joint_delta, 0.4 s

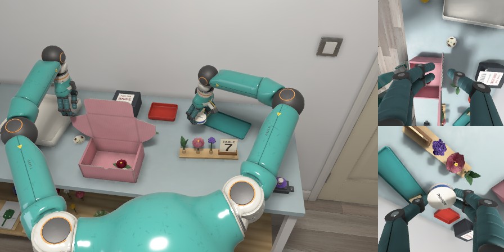R joints 120 73 -96 93 -76 71 110, 574 -248 165, 17 7 -98, -40 92 -1, 43, tips 0 -30 145, 12 30 146, -12 31 146. L joints 118 49 -77 46 -82 102 4, 646 239 241, -1 0 -100, 94 -34 -1, 24, tips 0 21 146, 12 -20 147, -12 -20 147. Torso joints 426. Base. Camera -336 1 1068, 68 -15 -71, -22 -97 0

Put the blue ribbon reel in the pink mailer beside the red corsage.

R550462504629491499668485t500507498i500495499m500493499 L500500500500500500500501t500501500i500500500m500500500
